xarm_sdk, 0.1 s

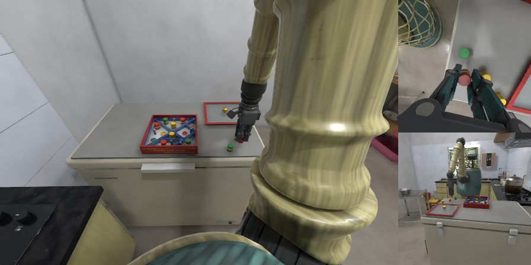R 359 -544 943, 0 0 -100, 73 -69 1, 24. Base. Head -43 40. Camera 111 -59 1387, 57 -52 -64, -68 -74 0
arm.set_servo_cartesian([358.5, -544.1, 943.2, 179.7, 0.1, 46.7])
arm.set_gripper_position(181)
base.move(0.0, 0.0, 0.0)
head.move(-42.5, 39.9)

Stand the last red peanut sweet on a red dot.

arm.set_servo_cartesian([386.9, -529.9, 978.8, 179.8, 0.2, 46.7])
arm.set_gripper_position(170)
